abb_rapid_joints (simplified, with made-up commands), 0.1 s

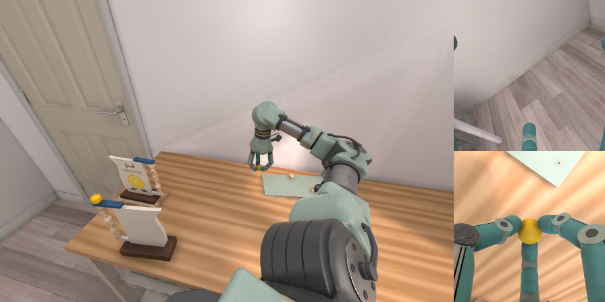R joints 136 102 -123 96 129 -131 -80, 283 -631 915, -1 -1 -100, -55 84 0, 19, tips 0 -18 146, 16 9 146, -14 9 146. L joints 3 71 62 133 -137 106 -95, 379 486 1234, 97 4 -25, 6 -100 4, 142, tips 0 82 147, 71 -41 147, -71 -41 147. Torso joints 316. Base. Head -56 33. Camera 72 -75 1371, 47 -70 -54, -83 -56 0
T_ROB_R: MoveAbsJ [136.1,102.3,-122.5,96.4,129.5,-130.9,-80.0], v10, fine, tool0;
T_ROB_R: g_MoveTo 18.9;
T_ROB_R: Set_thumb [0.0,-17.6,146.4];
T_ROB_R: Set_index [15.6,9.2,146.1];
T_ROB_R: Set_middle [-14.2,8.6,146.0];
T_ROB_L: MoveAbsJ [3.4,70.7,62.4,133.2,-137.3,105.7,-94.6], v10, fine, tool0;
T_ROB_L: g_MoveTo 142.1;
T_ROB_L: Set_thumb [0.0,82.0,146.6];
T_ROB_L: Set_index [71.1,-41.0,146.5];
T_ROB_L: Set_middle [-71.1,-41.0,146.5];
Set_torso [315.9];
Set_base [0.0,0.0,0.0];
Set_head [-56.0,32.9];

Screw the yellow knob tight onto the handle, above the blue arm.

T_ROB_R: MoveAbsJ [133.8,95.6,-123.7,98.7,131.2,-124.9,-88.0], v300, fine, tool0;
T_ROB_R: g_MoveTo 4.1;
T_ROB_R: Set_thumb [0.0,-9.0,142.9];
T_ROB_R: Set_index [5.3,2.6,140.8];
T_ROB_R: Set_middle [-5.3,2.7,141.1];
T_ROB_L: MoveAbsJ [3.3,70.5,62.5,133.3,-137.4,105.8,-94.7], v10, fine, tool0;
Set_torso [317.1];
Set_base [0.0,-0.1,0.0];
